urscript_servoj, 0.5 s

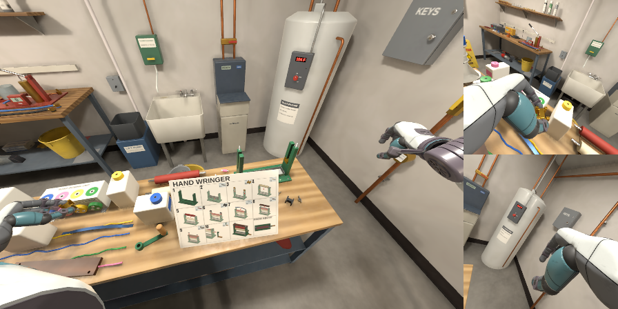R joints 19 64 0 126 24 -66 51, 654 -466 355, 45 -12 -88, 85 -23 47, 23, tips 22 28 153, 22 89 155, 9 54 92. L joints -31 17 61 136 50 -56 62, 302 616 236, 69 -27 -68, -36 -93 1, 14, tips 22 -34 153, 23 -81 154, 9 -55 79. Torso joints 544. Base. Camera 142 13 727, 71 12 -69, 16 -99 0
servoj([0.3372, 1.1182, -0.0033, 2.1983, 0.4169, -1.1523, 0.8887]) # right
rq_move(205) # right
set_thumb([0.022, 0.028, 0.153]) # right
set_index([0.022, 0.089, 0.155]) # right
set_middle([0.009, 0.054, 0.092]) # right
servoj([-0.5449, 0.2900, 1.0619, 2.3755, 0.8653, -0.9758, 1.0783]) # left
rq_move(224) # left
set_thumb([0.022, -0.034, 0.153]) # left
set_index([0.023, -0.081, 0.154]) # left
set_middle([0.009, -0.055, 0.079]) # left
set_torso([0.544])
set_base([0.000, 0.000, 0.0000])

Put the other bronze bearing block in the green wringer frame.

servoj([0.3368, 1.1184, -0.0023, 2.1980, 0.4179, -1.1509, 0.8886]) # right
rq_move(204) # right
set_index([0.023, 0.088, 0.155]) # right
set_middle([0.009, 0.055, 0.092]) # right
servoj([-0.5256, 0.4918, 0.9400, 2.3862, 1.0589, -0.9800, 0.9676]) # left
rq_move(254) # left
set_thumb([0.025, -0.061, 0.144]) # left
set_index([0.028, -0.055, 0.145]) # left
set_base([0.000, 0.000, -0.0002])
